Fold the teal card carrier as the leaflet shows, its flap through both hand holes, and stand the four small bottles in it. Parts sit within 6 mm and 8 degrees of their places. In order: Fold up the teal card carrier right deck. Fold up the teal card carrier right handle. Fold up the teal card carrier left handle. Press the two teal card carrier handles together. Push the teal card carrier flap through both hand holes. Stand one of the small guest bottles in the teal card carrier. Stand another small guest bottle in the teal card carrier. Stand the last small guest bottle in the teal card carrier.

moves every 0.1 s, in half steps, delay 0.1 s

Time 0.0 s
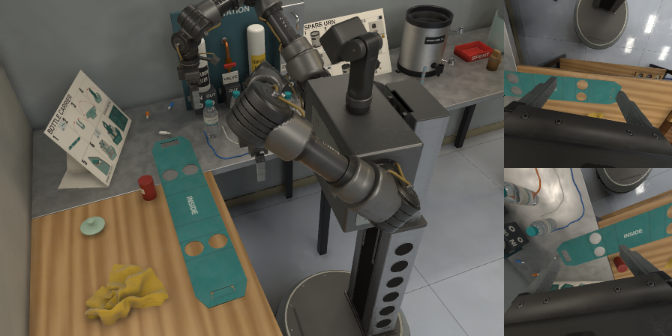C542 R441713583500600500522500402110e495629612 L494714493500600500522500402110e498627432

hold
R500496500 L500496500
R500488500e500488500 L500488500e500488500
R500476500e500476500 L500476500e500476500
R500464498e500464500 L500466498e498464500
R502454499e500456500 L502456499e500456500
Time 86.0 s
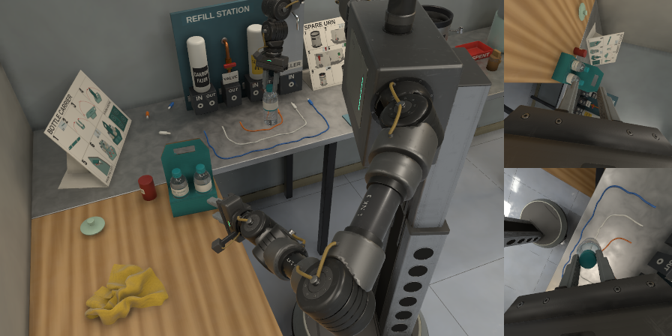C542 R504728614490597480412500547030e561640656 L464718457441537571476407529036e528666354

R418490388500490502500e364488459
R420490386500490502500e366488449
R422492387500490500500e367494439
R420492386500490500500e371494428
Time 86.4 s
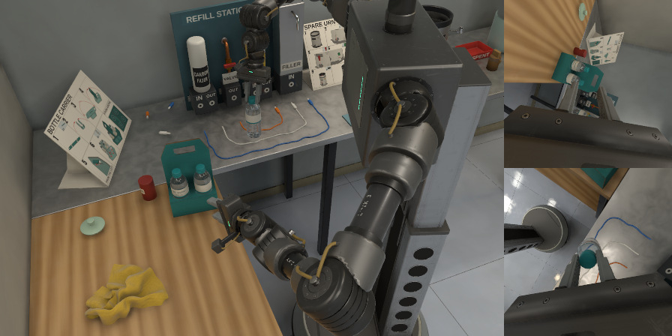C542 R488726593491597480409500541030e534639648 L464718457441537571476407529036e528666354

R418490386500490502500e381496420
R415492391500492502500e391494414
R410494396500492502500
R401500408500492500500
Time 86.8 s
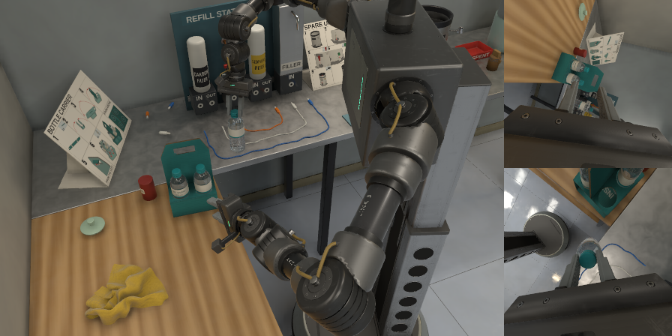C542 R470725569493597479406500534030e506638628 L464718457441537571476407529036e528665354

R395504421e417492402
R395506442500496502500
R403506460500498502500
R422506475
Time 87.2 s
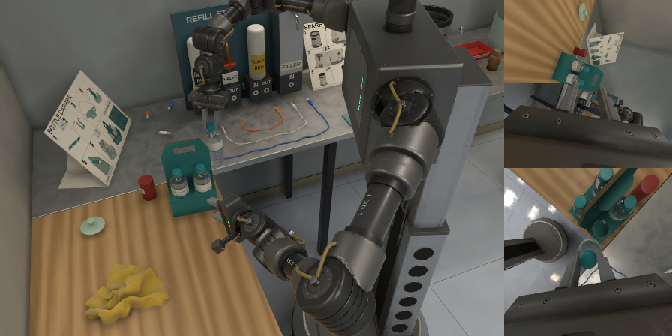C542 R453726555494597479405501531030e494637614 L464718457441537571476407529036e528665354

R440504484
R466502494
hold
hold
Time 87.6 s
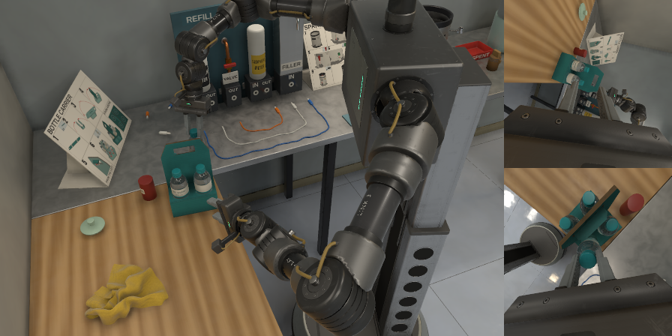C542 R440728551494597478405500530030e488638603 L464718457441537571476407529036e528665354

hold
R502496500
hold
hold
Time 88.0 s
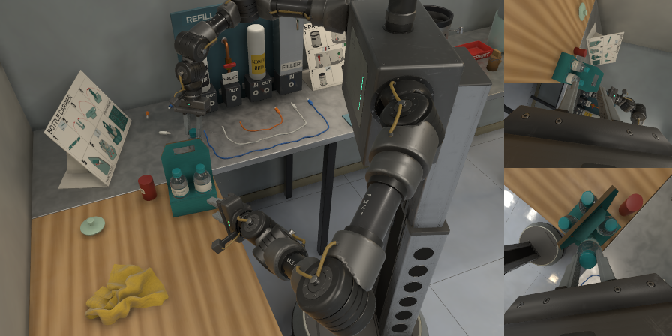C542 R440728551493597478405500530030e489638604 L464718457441537571476407529036e528665354

hold
hold
R504500491
R506504483
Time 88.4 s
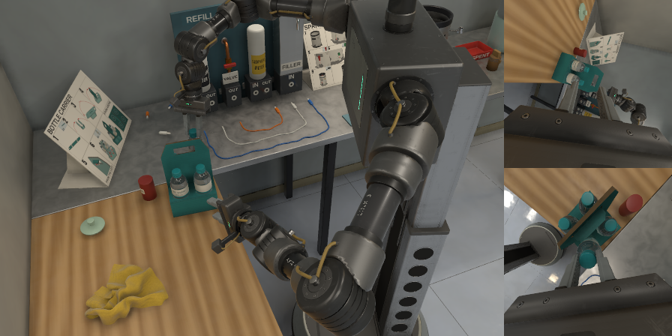C542 R440728551493597478405500530030e489638604 L464718457441537571476407529036e528665354

R506514483
R504526493
R502548499
R502566500
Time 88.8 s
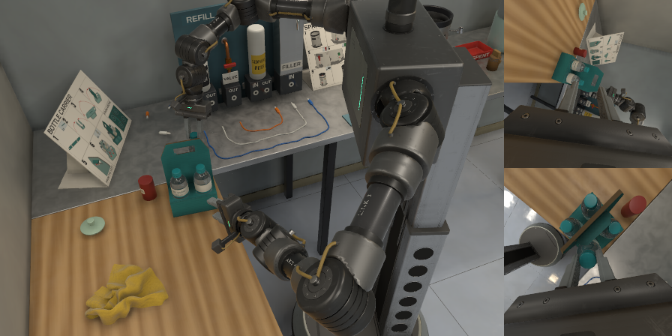C542 R441730548493597479405500530030e488640602 L464718457441537571476407529036e528665354

R500576500
R500572500
R500552500
R502530500
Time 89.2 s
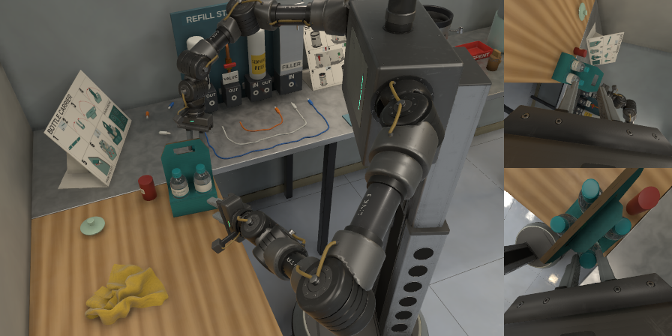C542 R441744548494597478405500530030e487649599 L464718457441537571476407529036e528665354

R500510498
hold
R502498500
hold
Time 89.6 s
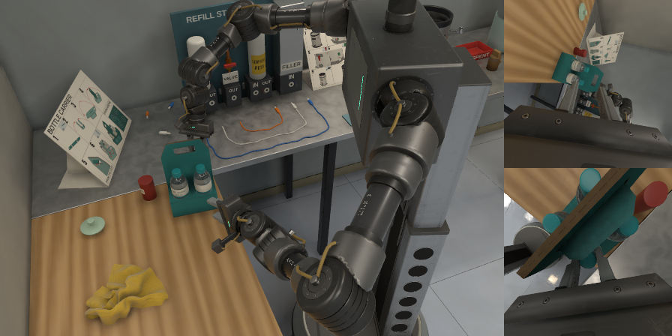C542 R441748548493597478405500530030e487651598 L464718457441537571476407529036e528665354

hold
hold
hold
hold
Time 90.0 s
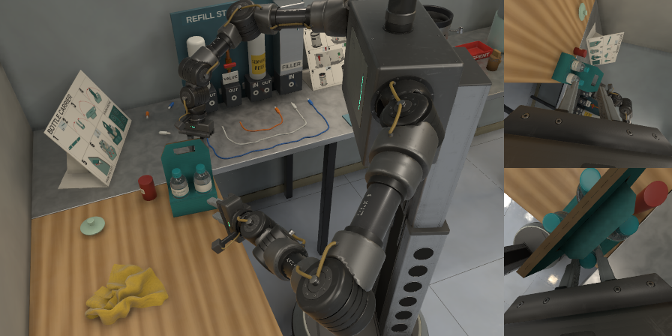C542 R441748548493597478405500530030e488651599 L464718457441537571476407529036e528665354

hold
R500502500500500500515
hold
hold
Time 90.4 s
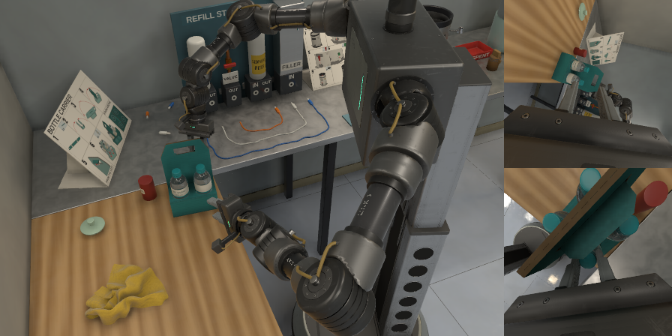C542 R441748548493597478405500530030e488652599 L464718457441537571476407529036e528665354

hold
hold
hold
R501484502
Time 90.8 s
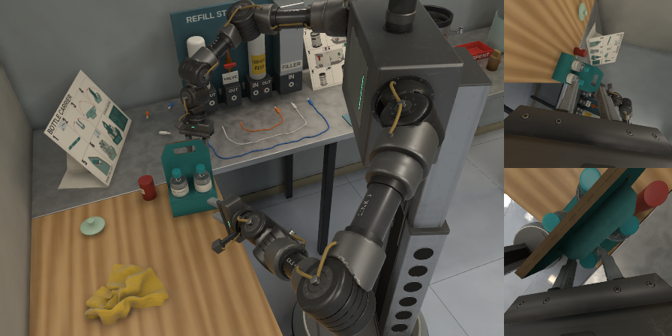C542 R441749548493597478405500530045e488652599 L464718457441537571476407529036e528665354

R501456506
R503426513
R514408520
R535402533500498500526
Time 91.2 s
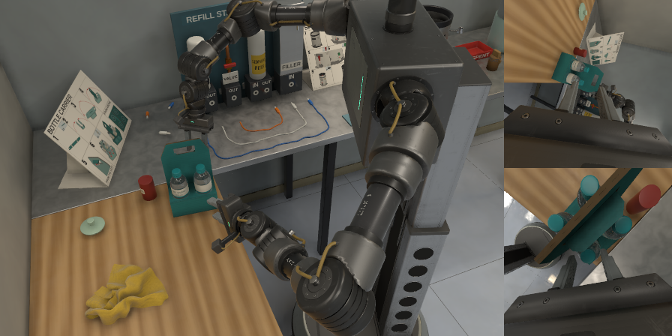C542 R442740550493597478405500530045e489644603 L464718457441537571476407529036e528665354

R559406547
R578418560500500500500e557442590
R585428564
R583440559
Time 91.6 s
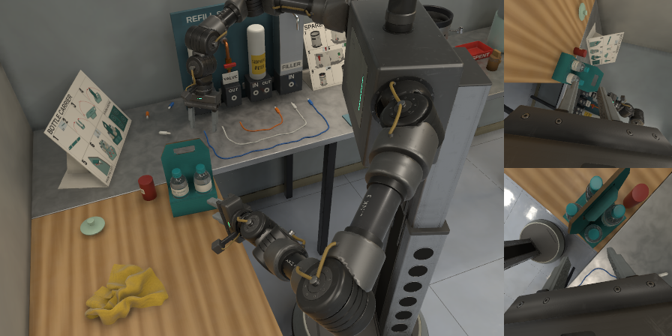C542 R451724557493597478405499530071e495636615 L464718457441537571476407529036e528665354

R570450550
R550466533
R525484516
hold
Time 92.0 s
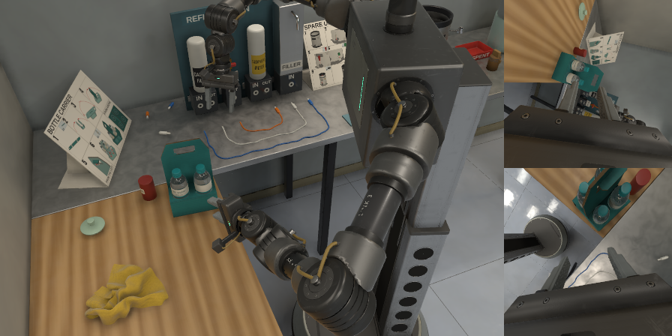C542 R465713568492597478405499530071e507630629 L465717457441537571476407529036e528666354

hold
hold
hold
hold
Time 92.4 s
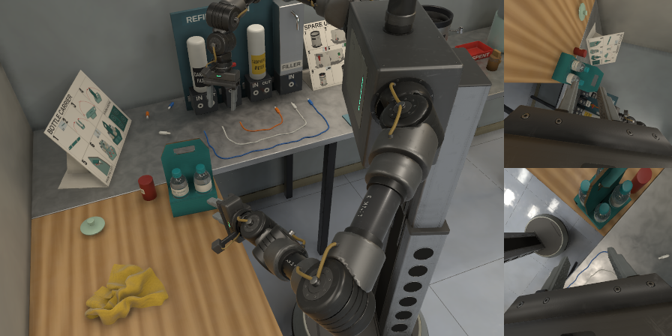C542 R465713568493597478405500530071e507630629 L464718457441537571476407529036e528666354

R502500500
hold
hold
hold
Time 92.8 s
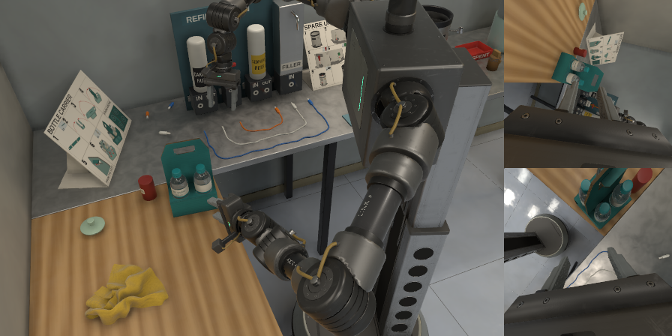C542 R465714568493597478405500530071e507630629 L464718457441537571476407529036e528666354

hold
hold
hold
hold
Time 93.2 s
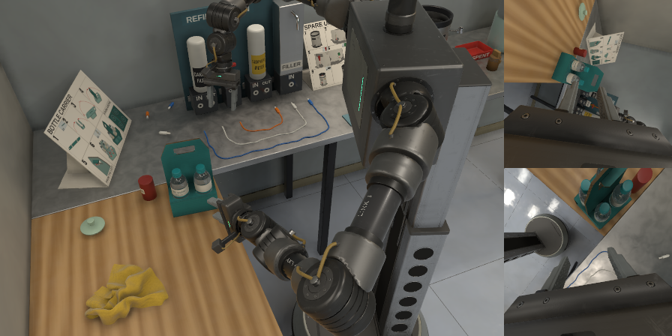C542 R465713568493597478405500530071e507630629 L464718457441537571476407529036e528666354

hold
hold
hold
hold
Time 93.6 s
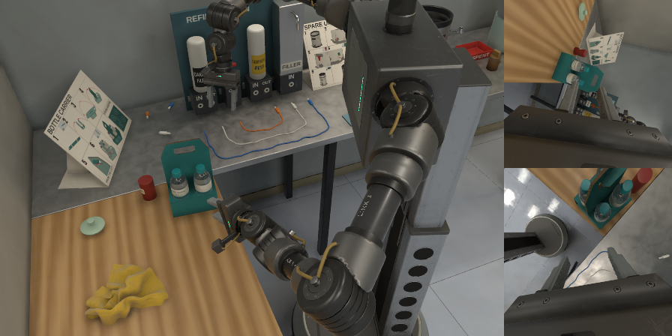C542 R465714568493597478405500530071e507630629 L464718457441537571476407529036e528666354

done
